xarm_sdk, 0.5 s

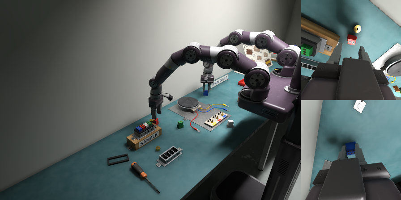R 538 -132 40, -1 -1 -100, -78 -63 1, 27. L 511 415 82, 0 0 -100, 32 -95 0, 54. Base. Camera -309 1144 817, 67 -56 -50, -66 -75 -4
right.set_servo_cartesian([538.4, -131.9, 40.5, 179.4, 0.1, -51.0])
right.set_gripper_position(243)
left.set_servo_cartesian([510.6, 414.7, 82.5, 179.9, 0.2, 18.9])
left.set_gripper_position(488)
base.move(0.0, 0.0, 0.0)

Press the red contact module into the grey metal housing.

right.set_servo_cartesian([533.0, -125.1, 80.3, 179.4, 0.0, -56.7])
right.set_gripper_position(1)
left.set_servo_cartesian([510.9, 414.4, 82.6, 180.0, 0.1, 18.9])
base.move(-0.2, 0.1, 0.0)
